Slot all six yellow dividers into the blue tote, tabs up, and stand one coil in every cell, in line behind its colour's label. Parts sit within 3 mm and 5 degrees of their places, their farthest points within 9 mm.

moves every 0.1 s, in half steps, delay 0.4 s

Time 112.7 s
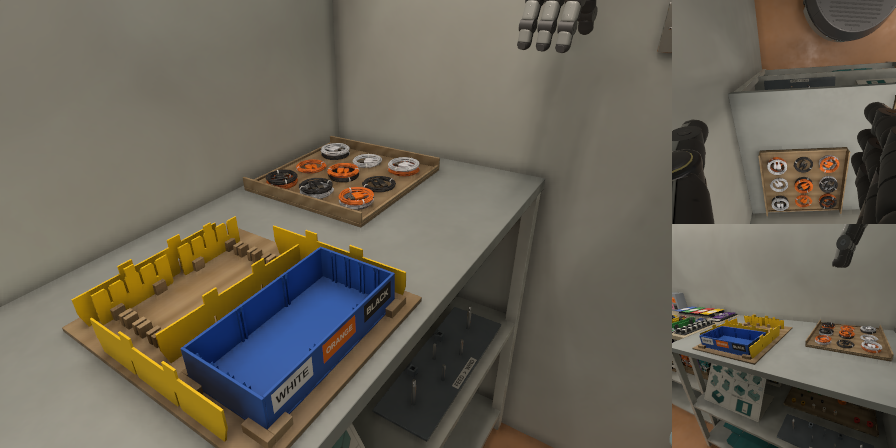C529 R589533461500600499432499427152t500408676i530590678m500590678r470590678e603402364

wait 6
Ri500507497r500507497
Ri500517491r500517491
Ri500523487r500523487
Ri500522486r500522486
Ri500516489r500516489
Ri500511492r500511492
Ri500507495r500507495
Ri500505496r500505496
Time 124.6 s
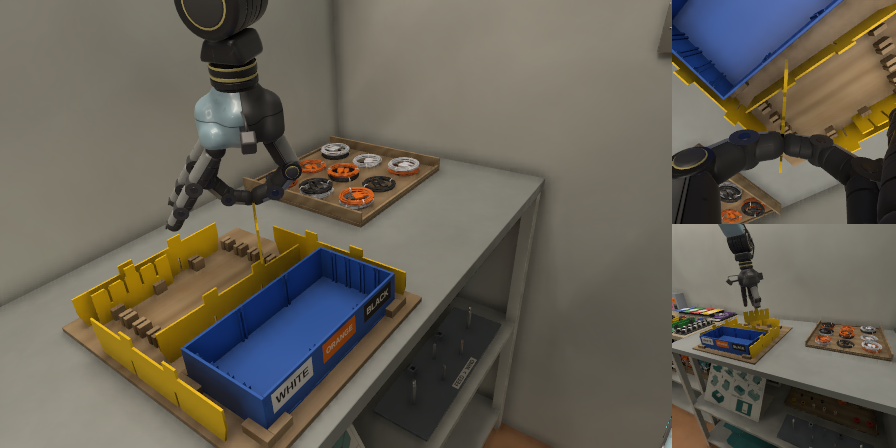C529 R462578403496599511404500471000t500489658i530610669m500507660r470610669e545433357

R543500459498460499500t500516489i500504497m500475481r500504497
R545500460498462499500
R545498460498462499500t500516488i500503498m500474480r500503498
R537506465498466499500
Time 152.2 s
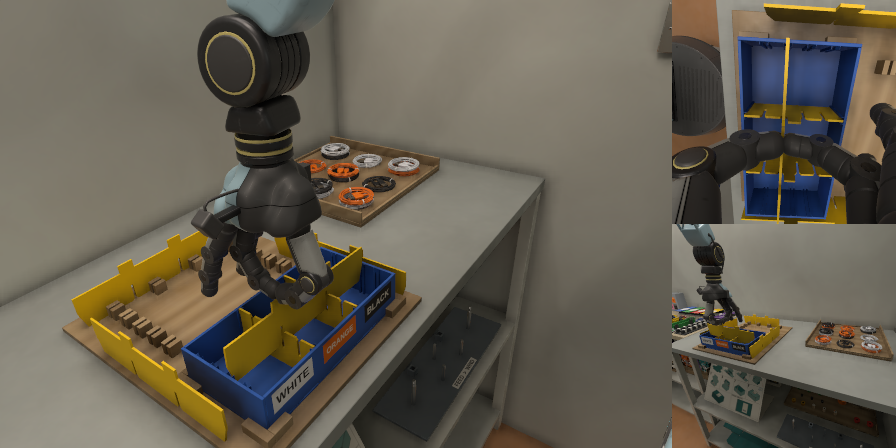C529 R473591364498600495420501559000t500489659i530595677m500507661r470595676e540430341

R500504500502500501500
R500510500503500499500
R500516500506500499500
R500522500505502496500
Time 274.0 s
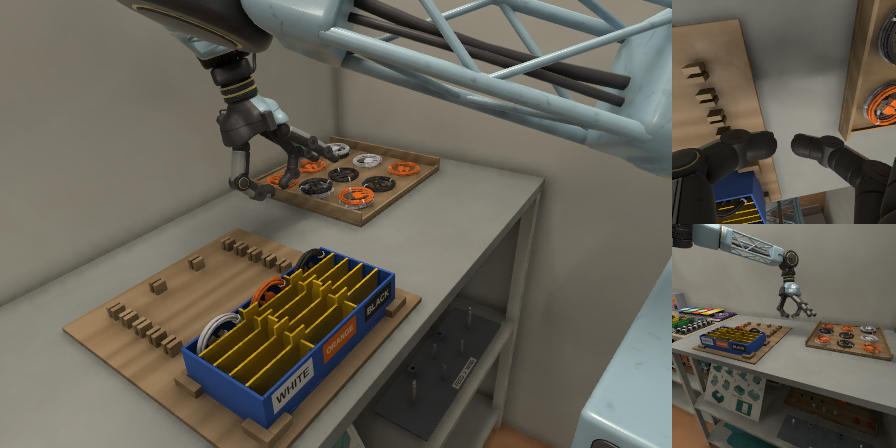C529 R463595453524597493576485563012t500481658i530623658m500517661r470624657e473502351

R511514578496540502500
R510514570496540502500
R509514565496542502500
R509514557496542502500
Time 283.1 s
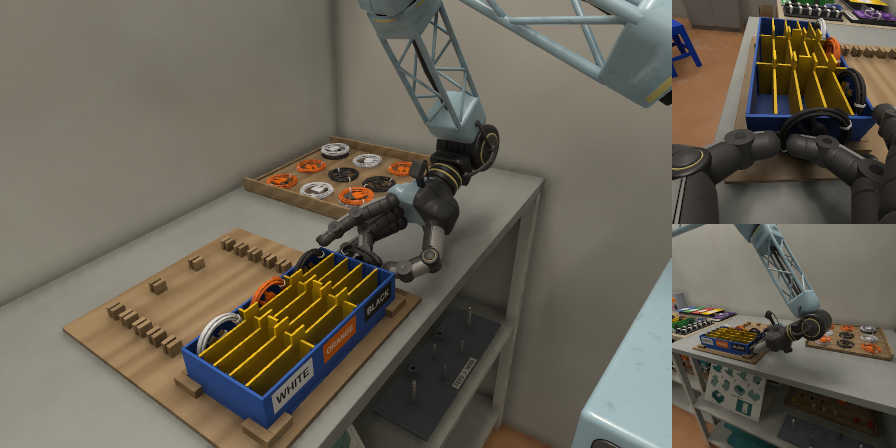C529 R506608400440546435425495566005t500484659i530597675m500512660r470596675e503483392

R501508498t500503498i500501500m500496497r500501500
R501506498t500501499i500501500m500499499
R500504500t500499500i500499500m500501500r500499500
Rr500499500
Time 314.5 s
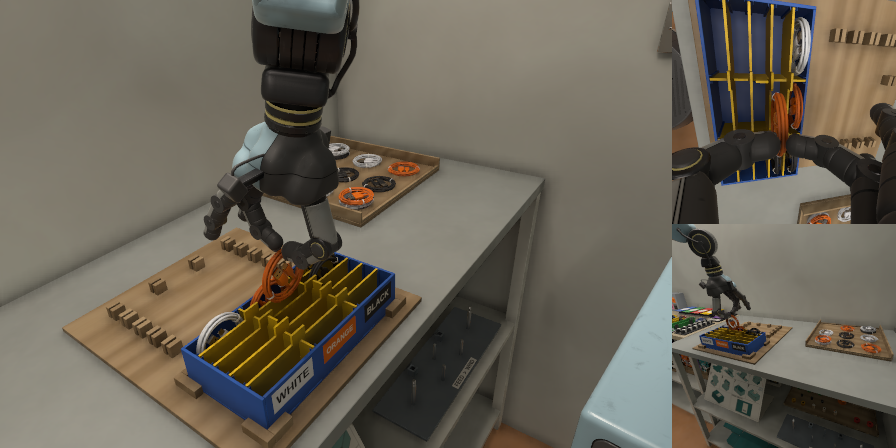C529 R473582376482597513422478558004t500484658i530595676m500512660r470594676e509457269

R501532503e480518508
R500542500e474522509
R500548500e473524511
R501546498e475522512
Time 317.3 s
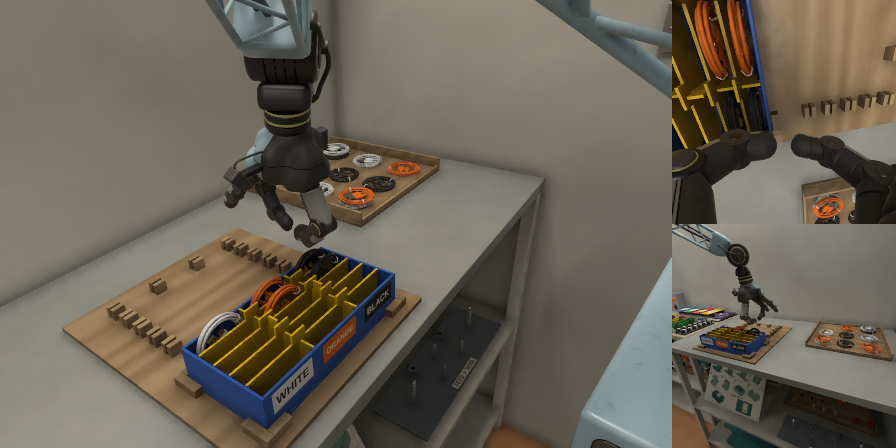C529 R474592410495599515433485573013t500481658i530623658m500517660r470623658e484475298

R510516612502512497500e475548595
R508518611503510495500e480550596
R510520612502510494500e484552596
R510522612502512494500e490554598
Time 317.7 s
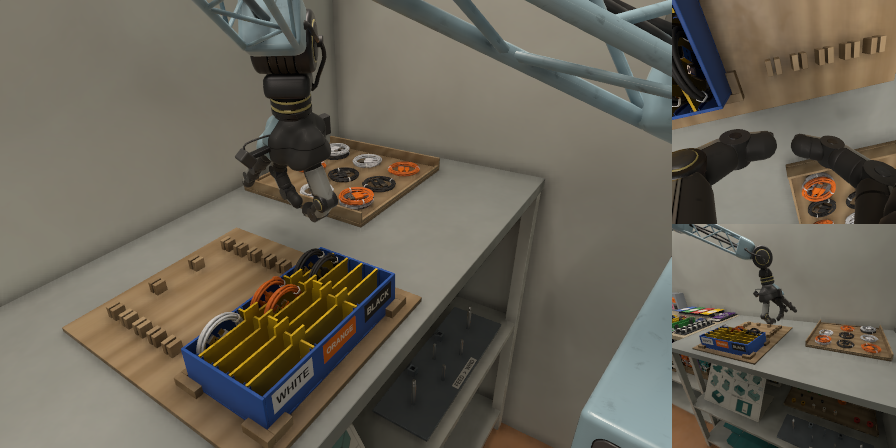C529 R476595433501599515438489578013t500481658i530624657m500517660r470625657e476484318

R508524611503512495500e495556599
R507526609503514495500e499562597
R508528608502514494500e504566600
R507530595502514494500
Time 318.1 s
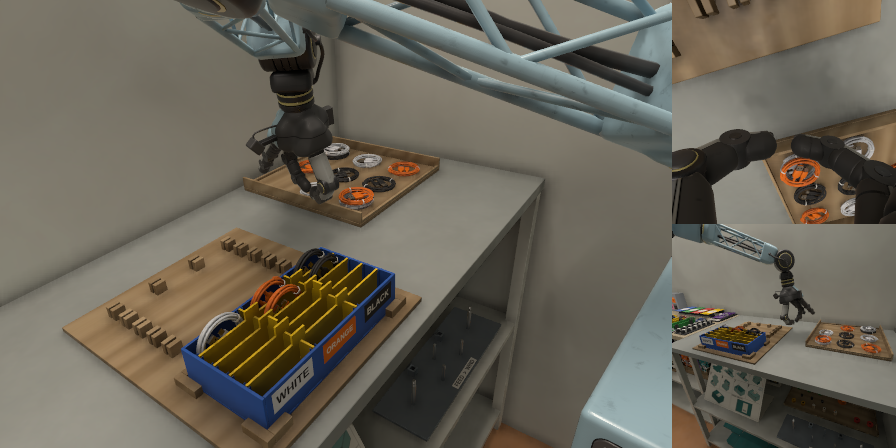C529 R478598456507599515444491582013t500481658i530625657m500517660r470625657e473495338

R506524572502512497500
R503514541504508498500
R500504517503502499500
hold
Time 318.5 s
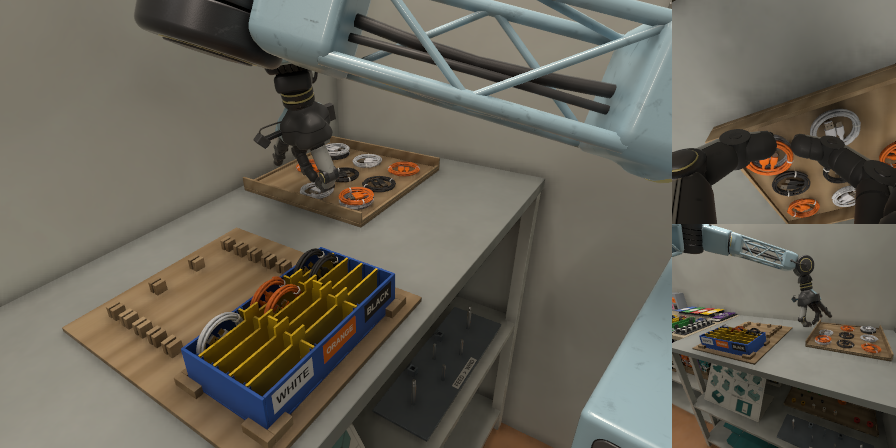C529 R480604478514598514452494588013t500481658i530625657m500517660r470625657e473508358

hold
hold
R501506503500502500500
R501514506500504500500
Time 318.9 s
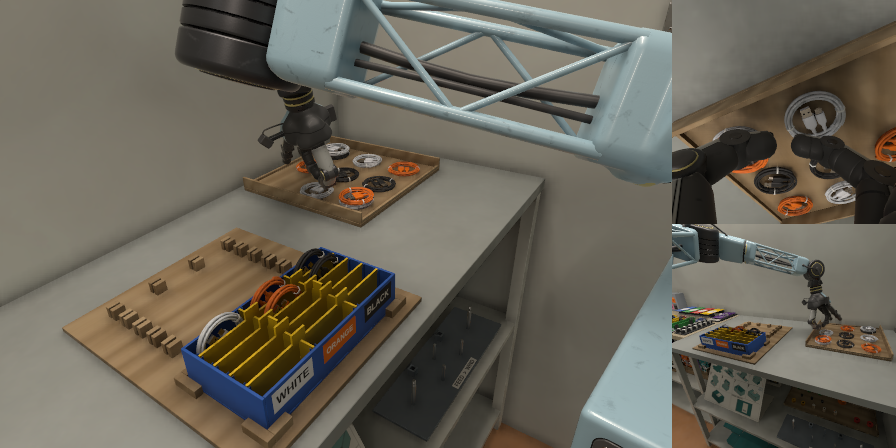C529 R481607486516598514456494590013t500481658i530625657m500517660r470625657e474512363

R500528510502506501500
R499536512502506501500e498532513
R500538510502506501500
R501532506
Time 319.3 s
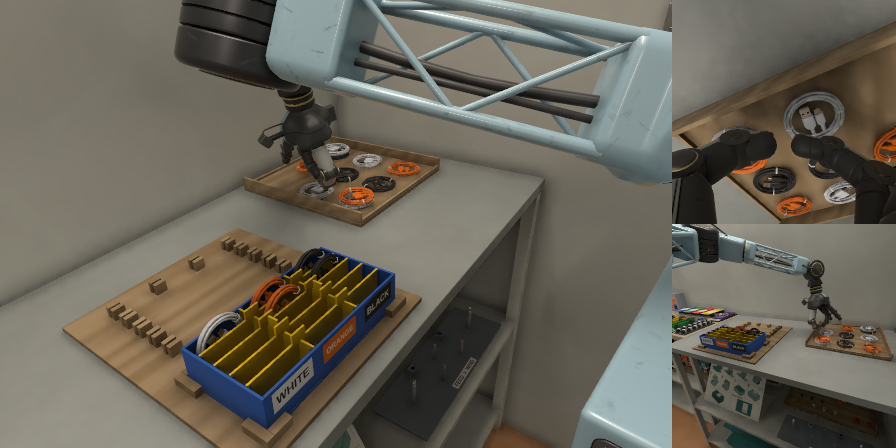C529 R481607486516598515457494590013t500481658i530625657m500517660r470625657e474512364

R500522500
R498512499
R498508499
hold
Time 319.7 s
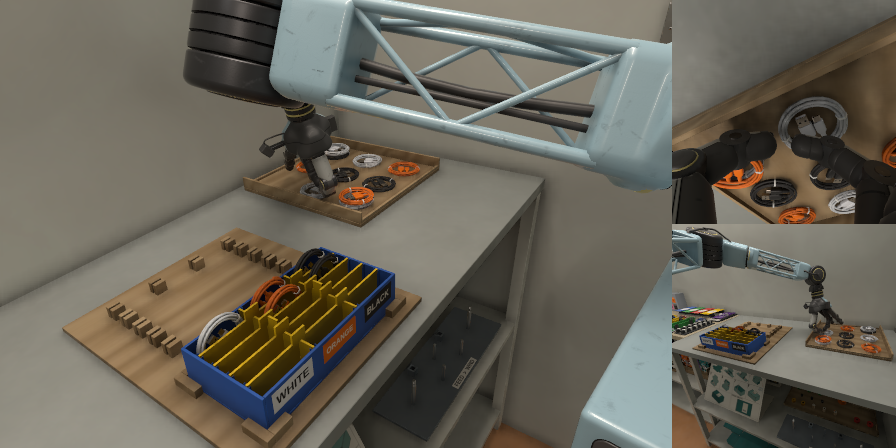C529 R481615488516598515461493592013t500481658i530625657m500517660r470625657e474518366

Rm500501502
Rm500502503
hold
Rt500503500m500499502
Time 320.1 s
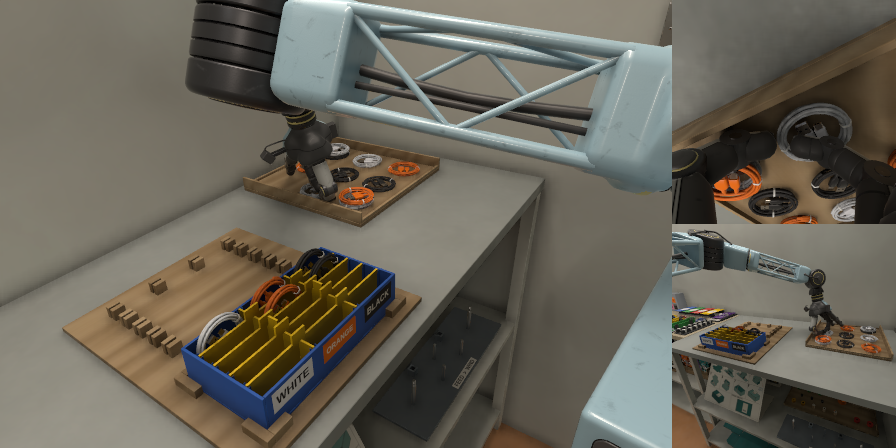C529 R481616488516598515461492592012t500481658i530625657m500516658r470625657e474518366

Rt500505500m500497502
hold
Rt500504500m500497501
R500506500t500499500m500497501
Rt500500499m500501501
Rt500503498i500498502m500497499r500498501
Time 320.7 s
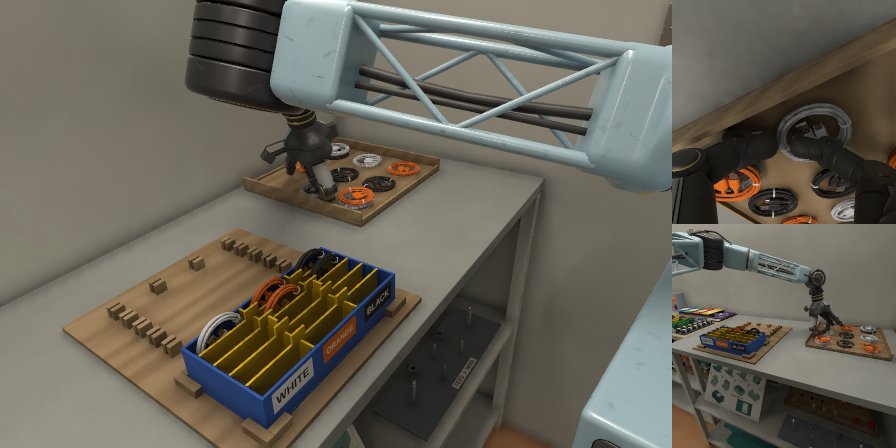C529 R481616488516598515461492592007t500483658i530625657m500514659r470625657e474518366

Rt500506496i500493506m500494497r500495505
Rt500508496i500493506m500491496r500493506
Ri500492506r500492506
R501500498497500501500i500492506r500492506
R501490498i500492506r500492506
R503476492492498504500i500492505r500492505
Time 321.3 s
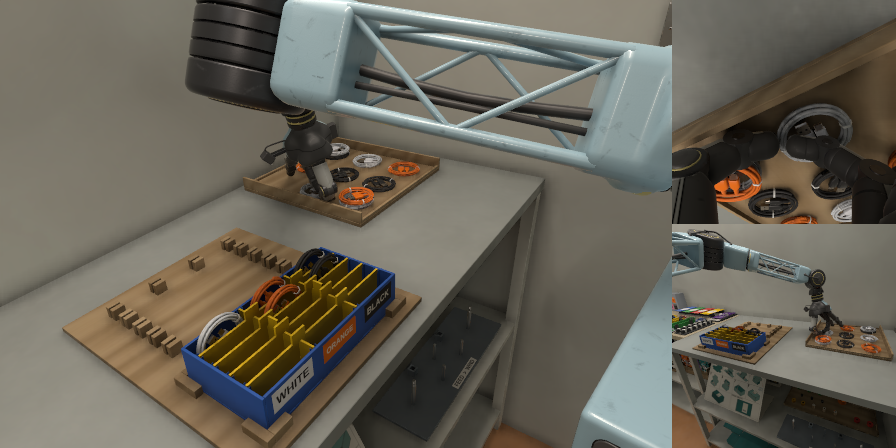C529 R481616488516598515461492592005t500484658i530620661m500512658r470621660e474518366

R507462483486494512500i500492505r500492505
R514456473481490523500i500492505r500492505e527424521
R521454463478488528500i500492505m500489495r500492505e533416523
R524456448474486531500i500492505r500492505e537414521
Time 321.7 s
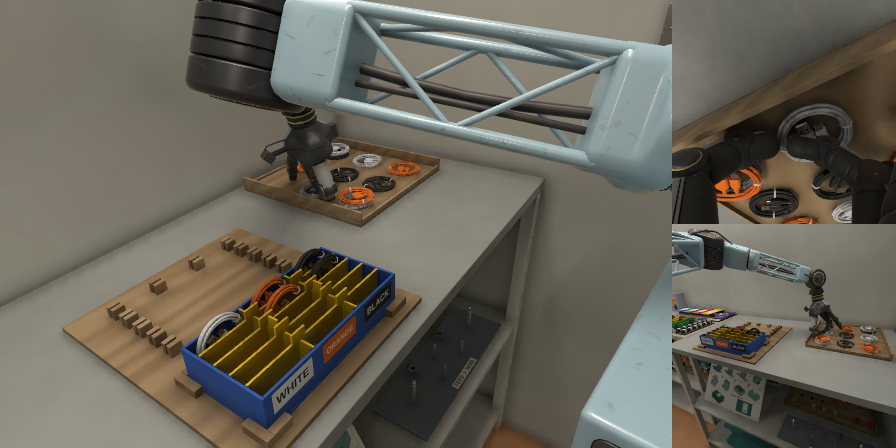C529 R481615488516598514461493592005t500484658i530612667m500513659r470612667e475516366

R528460432474486531500t500508496i500493503r500494503
R534466419474488531500i500496502
R534470409474488531500e541418507
R537474401474488531500t500508495i500497501r500498501e540428506
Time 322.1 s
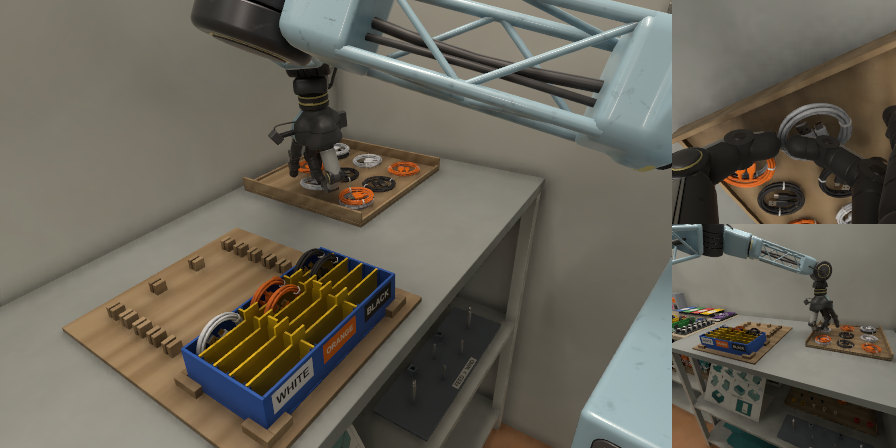C529 R483607481500600502455498589005t500484658i530602673m500512659r470603673e481500370

R539480395473486528500e539436507
R538482390473486528500e540440509
R538486390473486528500e540448513
R538492390473488528500e538460519
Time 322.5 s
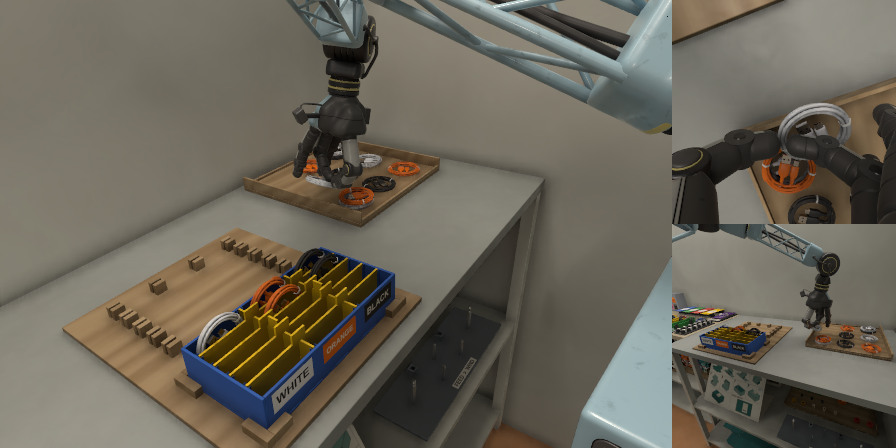C529 R489600464479597484447502585005t500484659i530597675m500512660r470598675e489483371

R538498390473488528500e534470524
R535502390475488529500e531482529
R531508395474486531500e527494538
R527512402474486531500e525510549
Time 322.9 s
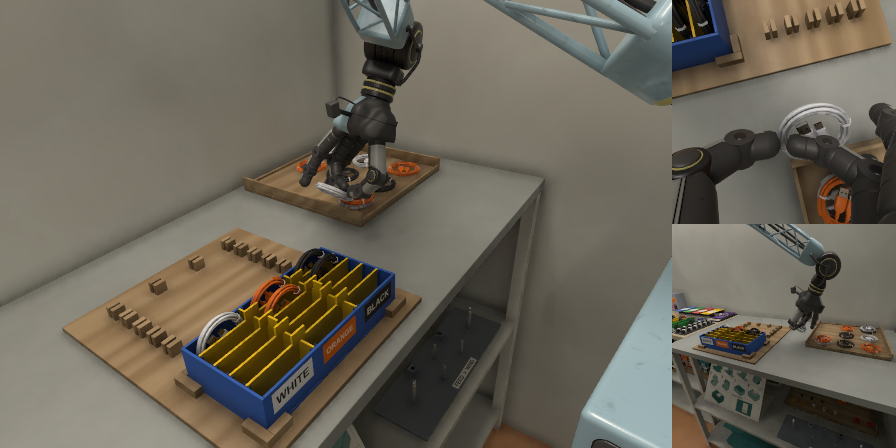C529 R496597442463587467439504579005t500484659i530594676m500512660r470596676e496472373

R524520409472486529500e519524557
R519524420472486529500e514540564
R512530433472484529500e513556570
R508536447475486529500e516558572
